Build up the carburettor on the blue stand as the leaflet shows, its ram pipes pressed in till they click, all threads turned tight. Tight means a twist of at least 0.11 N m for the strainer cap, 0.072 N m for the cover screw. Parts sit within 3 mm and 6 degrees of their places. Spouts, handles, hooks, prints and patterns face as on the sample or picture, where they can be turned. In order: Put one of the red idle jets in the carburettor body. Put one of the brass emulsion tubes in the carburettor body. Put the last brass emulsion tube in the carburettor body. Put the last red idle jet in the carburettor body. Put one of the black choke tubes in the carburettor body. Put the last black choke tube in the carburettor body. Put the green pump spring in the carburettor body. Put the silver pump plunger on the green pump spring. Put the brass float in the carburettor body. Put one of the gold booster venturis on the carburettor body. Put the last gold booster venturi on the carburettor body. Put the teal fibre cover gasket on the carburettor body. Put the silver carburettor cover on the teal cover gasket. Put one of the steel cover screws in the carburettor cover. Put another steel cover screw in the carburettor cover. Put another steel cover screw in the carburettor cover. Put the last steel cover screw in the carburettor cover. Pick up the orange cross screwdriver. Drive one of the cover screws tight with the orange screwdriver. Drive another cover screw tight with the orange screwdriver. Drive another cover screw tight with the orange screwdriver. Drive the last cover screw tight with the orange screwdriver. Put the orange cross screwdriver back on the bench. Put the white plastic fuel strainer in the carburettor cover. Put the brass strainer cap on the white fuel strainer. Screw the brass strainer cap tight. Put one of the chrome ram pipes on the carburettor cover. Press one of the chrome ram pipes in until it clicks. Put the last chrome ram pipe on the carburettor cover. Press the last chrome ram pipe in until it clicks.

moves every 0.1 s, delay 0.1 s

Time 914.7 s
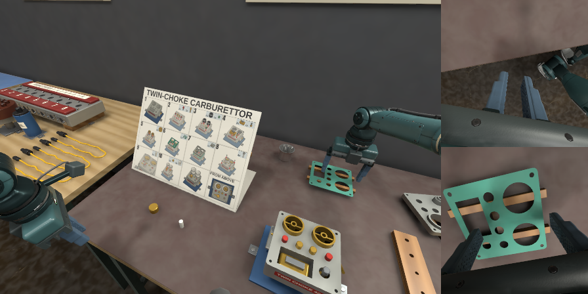C537 R602622374500600500591500458096e603546302 L426607311516598513567499426020e368544248 E500537

hold
R500503500
R501507500
R501511501500501500500
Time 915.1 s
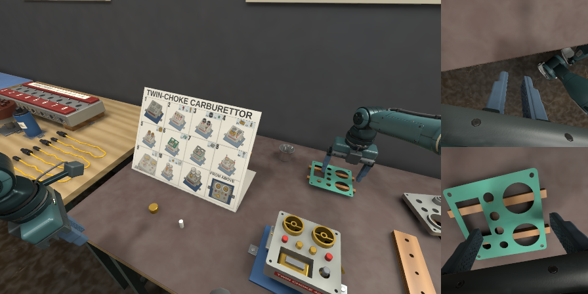C537 R603623374500600500591500458096e602547302 L425606311515598513567499426020e368544248 E500537

R501512501
R501509500
R500506500
R500503500
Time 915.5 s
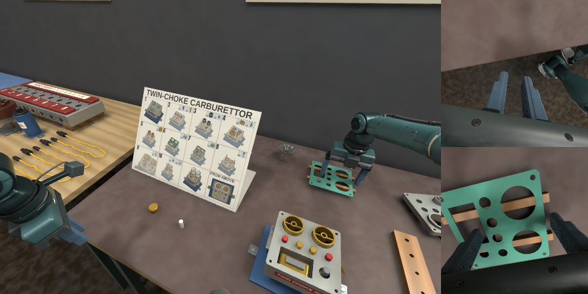C537 R603627374500600500591500458096e601550303 L425606311515598513567499426020e368544248 E500537

hold
R500499500500500500487
hold
hold
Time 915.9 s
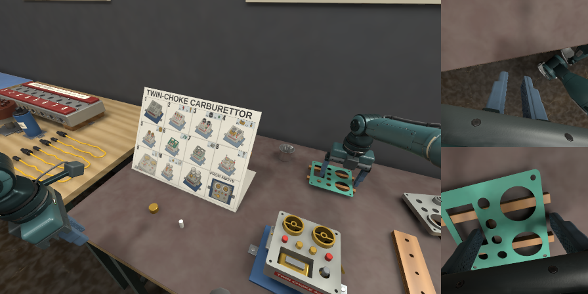C537 R603628374500600500591500458088e601550303 L425606311515598513567499426020e368544248 E500537

hold
hold
hold
R500495500
R499488499500498500500
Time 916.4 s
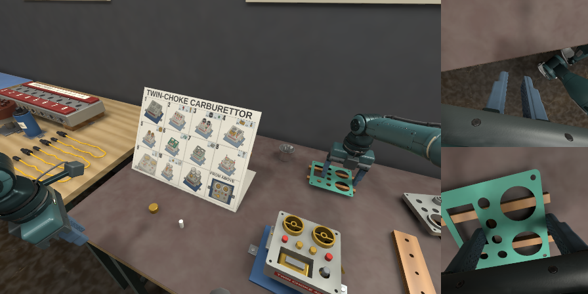C537 R603627374500600500591500458086e601549303 L425606311515598513567499426020e368544248 E500537

R494477493500493500500
R488470485500488500500
R480467476500483500500e525473480 L500500500
R473468468500479500500e525474477
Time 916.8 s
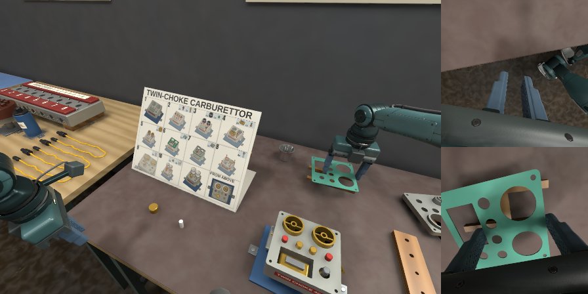C537 R598615368500600500597500474086e610540296 L425606311515598513567499426020e368544248 E500537

R469471464500475500500e522476476
R468474463499473500500e517482479
R467476463499473500500
R466476463499472500500
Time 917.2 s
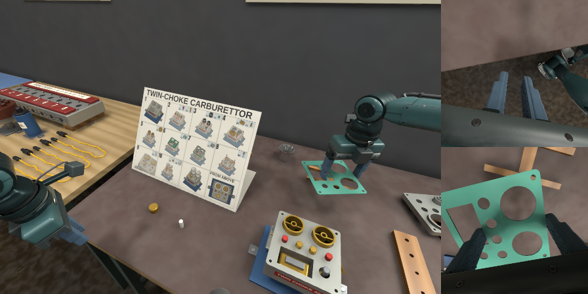C537 R584603352500600500599499513086e618532287 L425606311515598513567499426020e368544248 E500537

R467477464499471500500
R467480463499471501500
R467483462499471501500
R466485460499471500500e502492495
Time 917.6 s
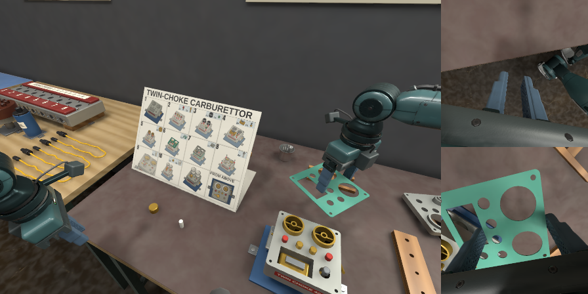C537 R569594336500600500584500554086e621529282 L425606311515598513567499426020e368544248 E500537

R465489460500473500500e499490498
R465493459500474500500
R466501459499476500500
R469508463499480500500
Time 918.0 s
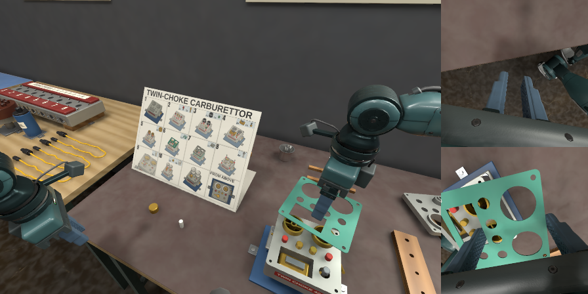C537 R555591318501600501557499582086e620526282 L425606311515598513567499426020e368544248 E500537

R477516473499485501500
R488520485499490501500
R495517494
R498511499500499500500
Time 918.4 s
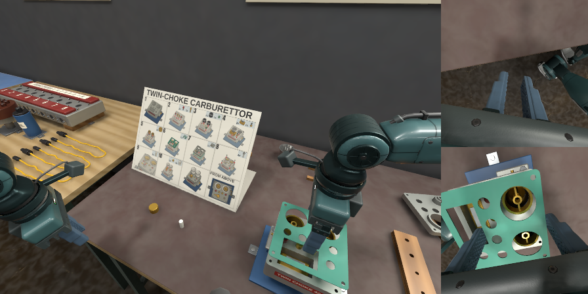C537 R548598310500600500542500591086e618528286 L425606311515598513567499426020e368544248 E500537

R499506500
hold
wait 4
R501500500
hold
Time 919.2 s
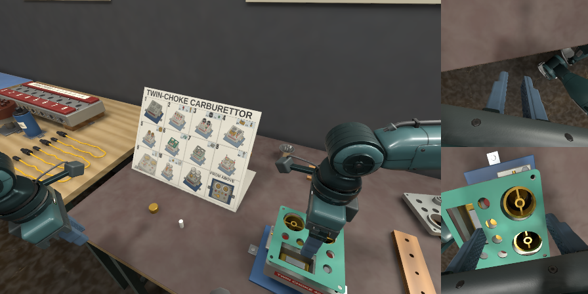C537 R548600310500600500542500591086e618529286 L425606311515598513567499426020e368544248 E500537

R501500500
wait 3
R500501501
R501502501
R501504501e500498500
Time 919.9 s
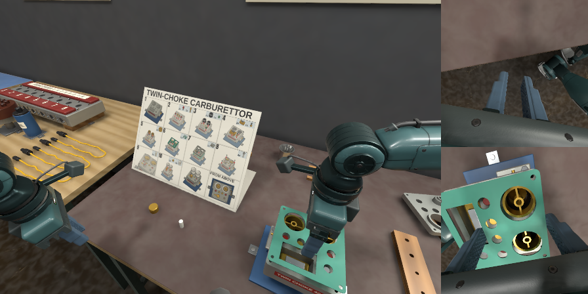C537 R548600310500600500542500591086e618529286 L425606311515598513567499426020e368544248 E500537

R500505500
R500505500
R500505500
R500500500
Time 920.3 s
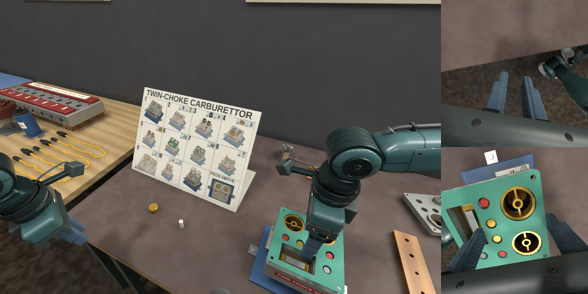C537 R548602310500600500542500591086e618529287 L425606311515598513567499426020e368544248 E500537

hold
hold
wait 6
R499500500
R499501500
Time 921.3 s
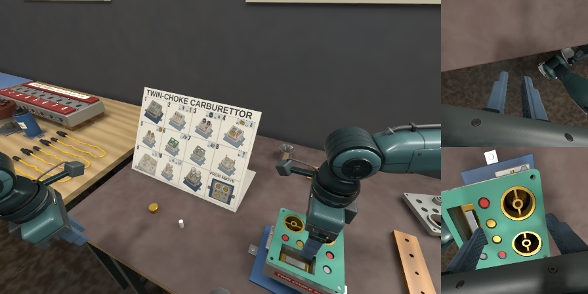C537 R548602310500600500542500591086e618529287 L425606311515598513567499426020e368544248 E500537

R500502500
R500502500
R500503500
R500505500
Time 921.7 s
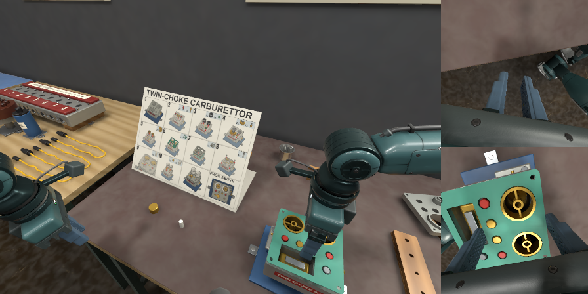C537 R548602310500600500542500591086e617529287 L425606311515598513567499426020e368544248 E500537

R501506500
R501505500
hold
R500500500
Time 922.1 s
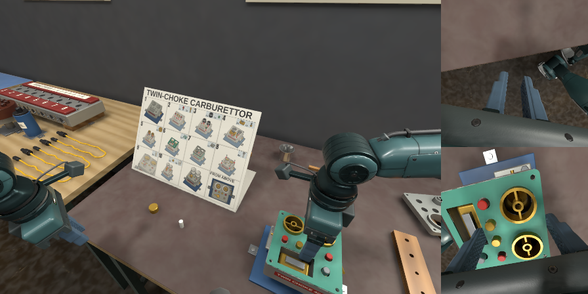C537 R548604310500600500542500591086e618530287 L425607311515598513567499426020e368544248 E500537

hold
hold
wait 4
R500500500500501500500
hold
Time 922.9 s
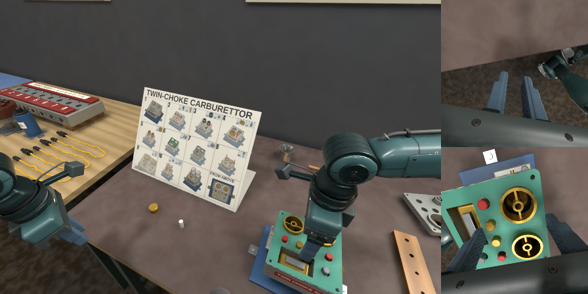C537 R548604310500600500543500590086e617530287 L425606311515598513567499426020e368544248 E500537

hold
R500500500500500500505
hold
hold
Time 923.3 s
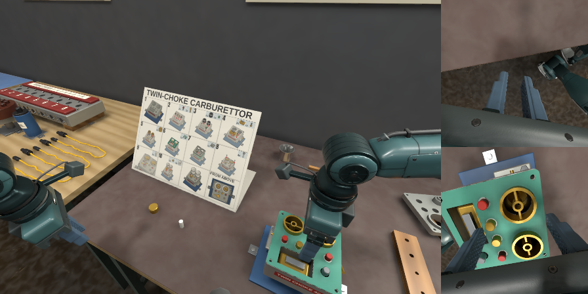C537 R548604310500600500543500590091e617530287 L425606311515598513567499426020e368544248 E500537

hold
R500497500
R500491500500501500500
R506484501500503500500
R516479503500505500500
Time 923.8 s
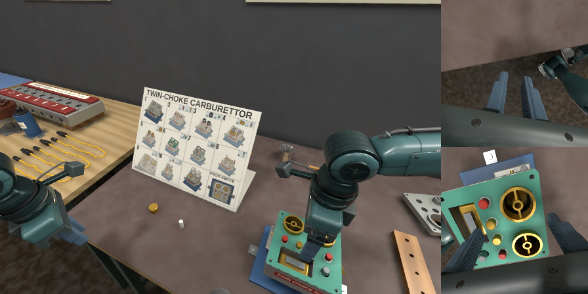C537 R549601310500600500544500590091e619529286 L425607311515598513567499426020e368544248 E500537

R531480506500509500460
R546486508500513500460
R555492509500516500460
R558499510500518500460
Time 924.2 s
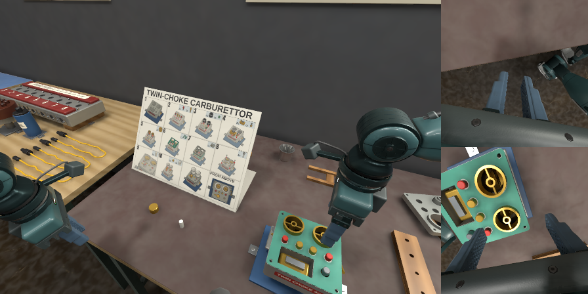C537 R564594313500600500558500582076e629532270 L425607311515598513567499426020e368544248 E500537

R558504511500519500465
R558508510500520499500
R558511510500521499500
R558513511500521499500
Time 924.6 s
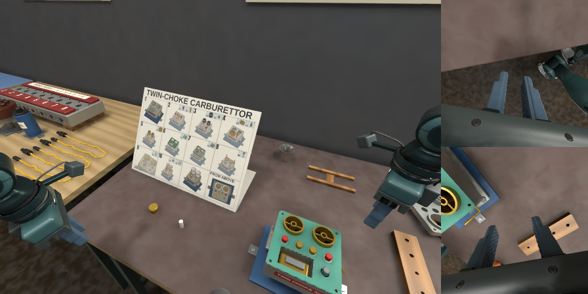C537 R590596318499600500579500561040e635539255 L425606311515598513567499426020e368544248 E500537

R556515511500521499500
R557517511500521500500
R557517510500521500500
R556517510500520499500
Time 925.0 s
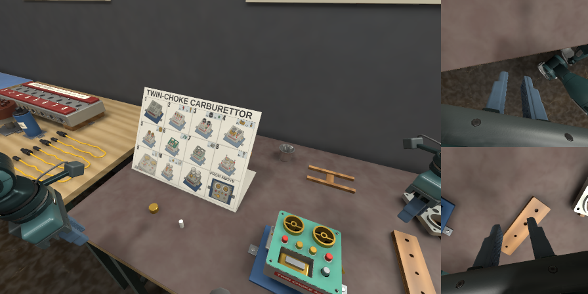C537 R615603322499600499595501533036e636542250 L425606311515598513567499426020e368544248 E500537

R557517511500520499500e499497506 Le500501500
R557515512500518499500
R556513512501517499500
R554514510501515499500
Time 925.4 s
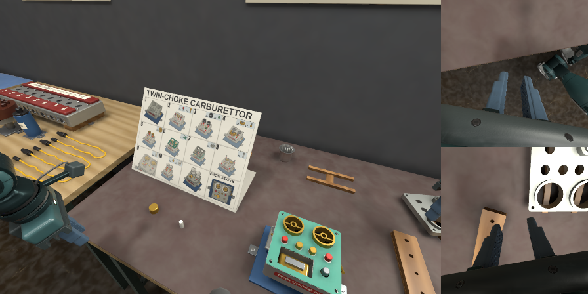C537 R641610327500600499600501504036e635541254 L425607311515598513567499426020e368545248 E500537

R544510509500510499500
R530506507500506500500
R515503504501503500500
R506502502
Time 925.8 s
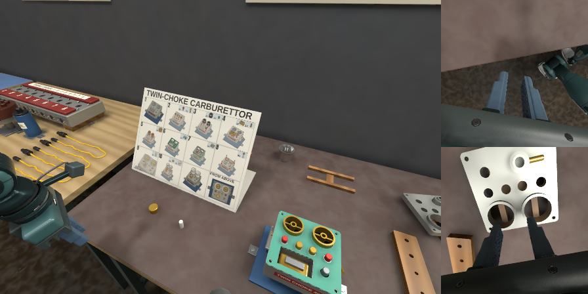C537 R657614329499600500599501489036e633542261 L425607311515598513567499426020e368545248 E500537

R501500501500500499500
hold
hold
hold
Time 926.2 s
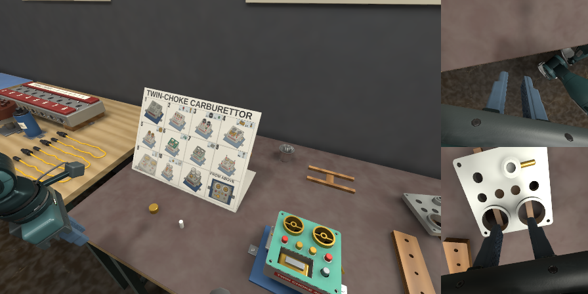C537 R658614330500600500599500489036e633542261 L425607311515598513567499426020e368545248 E500537

R499504500
R499507501500501500500
R499511501
R499513500e499499504 Le500501500
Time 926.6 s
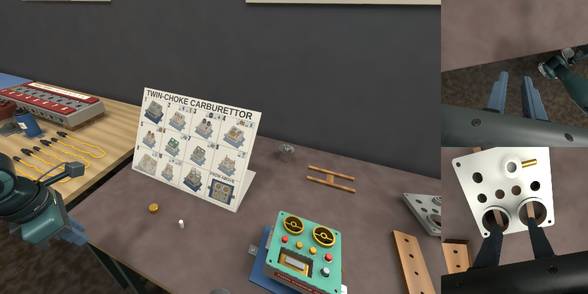C537 R658616330500600500599500488036e633542262 L425607311515598513567499426020e368545248 E500537

R499512500
R500510501
R500511500
R500510500
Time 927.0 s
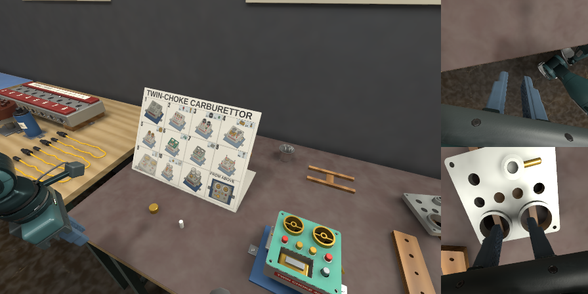C537 R658622330500600500599500488036e632542264 L425607311515598513567499426020e368545248 E500537

R500508500
R500506500
hold
R500501500
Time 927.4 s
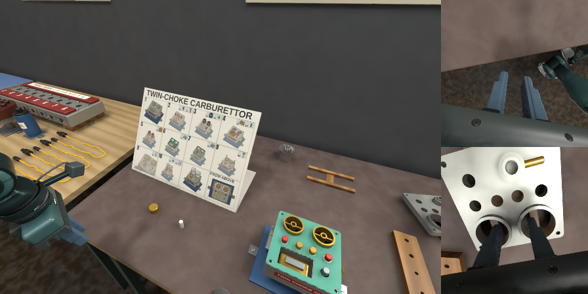C537 R658625330500600500599500488036e632543264 L425607311515598513567499426020e368545248 E500537

R500500500500500500464
hold
hold
hold
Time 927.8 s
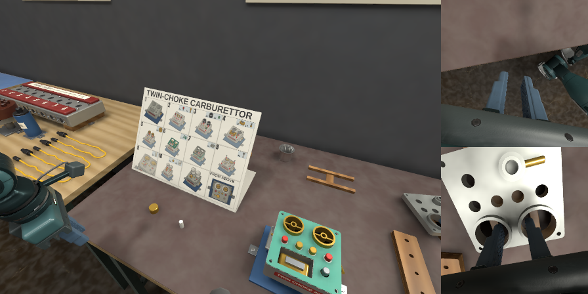C537 R658625330500600500599500488022e632543264 L425607311515598513567499426020e368545248 E500537

hold
hold
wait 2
R500493500
R498485500500498500500
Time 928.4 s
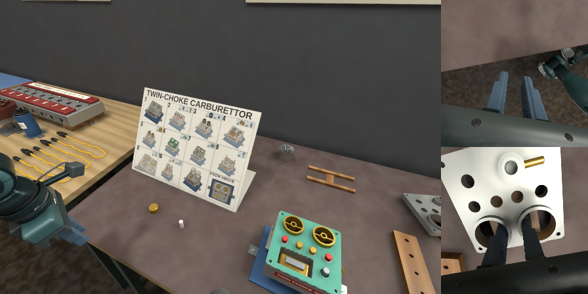C537 R657624330500600499599500488021e632543264 L425607311515598513567499426020e368545248 E500537

R487473499501490500500
R474464496501480500500
R461463494501472500500
R451467493500466500500
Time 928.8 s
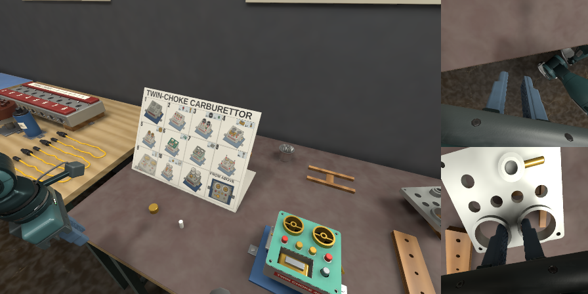C537 R647611328500600500599500516021e635541255 L425607311515598513567499426020e368545248 E500537

R447471492500462500500
R445474492501460500500
R446478493501458501500
R446480493500457501500
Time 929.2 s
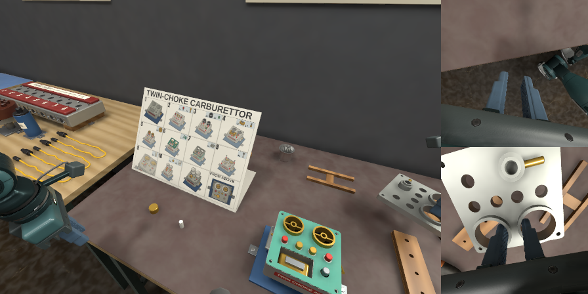C537 R624600325500600500572500570021e636541250 L425607311515598513567499426020e368545248 E500537

R445481493500456500500
R445481493500455500500e497491510
R445482493500455501500e496489515
R445484493500456501500e495487518
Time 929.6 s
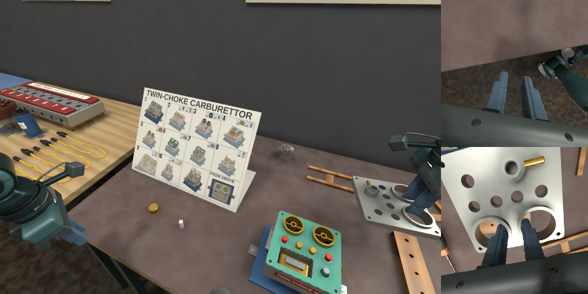C537 R600592321501600500512500599021e635537255 L425607311515598513567499426020e368545248 E500537

R444487492500456501500e493487522
R443488491500456501500e491485525
R441490491500458501500e487485531
R441493491500460501500e482482535
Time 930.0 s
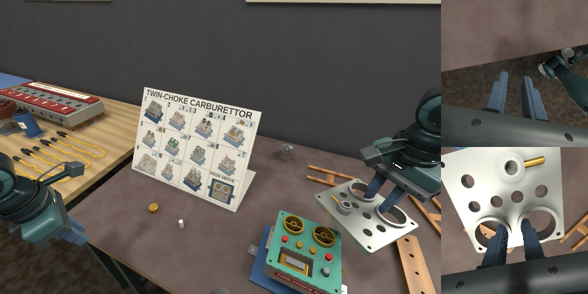C537 R575587318501600500448500585021e630531266 L425606311515598513567499426020e368545248 E500537

R442500490500463501500
R445506490500467501500
R458515491499474501500
R472521494499482501500
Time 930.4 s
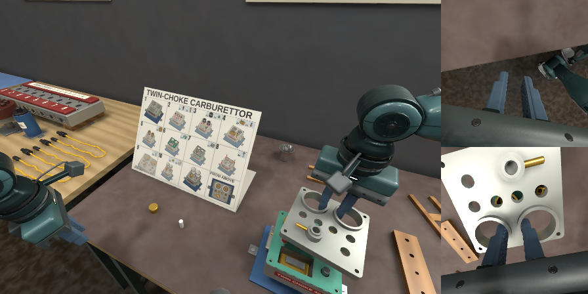C537 R553590314501600501413500549021e621526282 L426606311515598513567499426020e368545248 E500537

R487518498499491501500
R496512499499497501500
hold
R500501499500500500500
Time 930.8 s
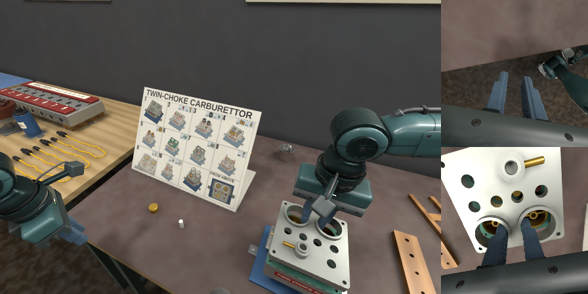C537 R549596313500600500409500542021e618528285 L425606311515598513567499426020e368545248 E500537

R500499500
R500499500499500500500
hold
hold
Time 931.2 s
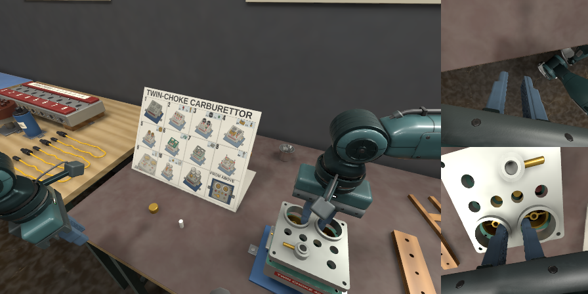C537 R549596313500600500409500542021e618528285 L425606311515598513567499426020e368545248 E500537

hold
R500500500
R500502500500501501500
R500503500
R500504500
R499504500499500500500
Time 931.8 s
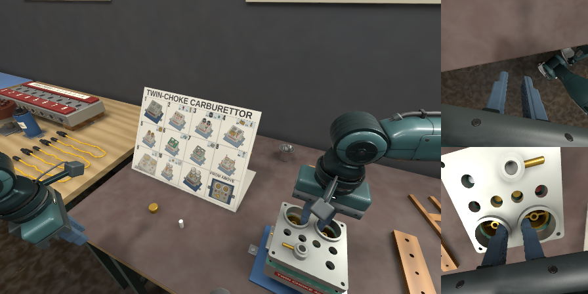C537 R549597313500600501409499542021e619529285 L425606311515598513567499426020e368545248 E500537

R499504499
R500499500
hold
hold
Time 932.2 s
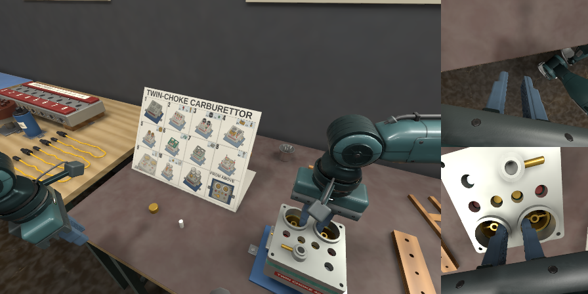C537 R549598313500600500409500542021e618529286 L425606311515598513567499426020e368545248 E500537

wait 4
R500499499
hold
R500499499
R499499499
R499499499499499500500
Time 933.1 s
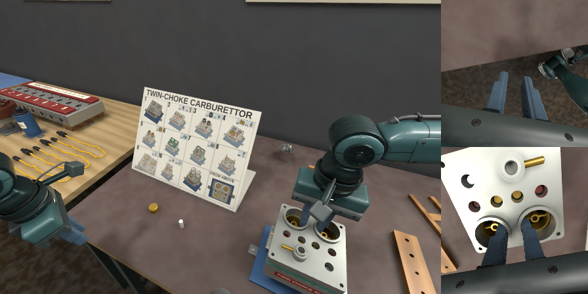C537 R549598313500600500410500543021e618529286 L425606311515598513567499426020e368545248 E500537

R500500499
hold
R500502500
R500504500
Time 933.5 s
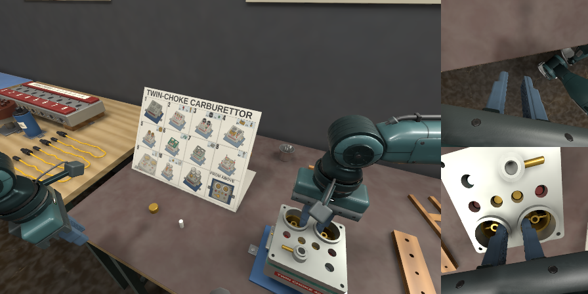C537 R549598313500600500409500542021e618529286 L425606311515598513567499426020e368545248 E500537

R500499500
hold
R500499500
hold
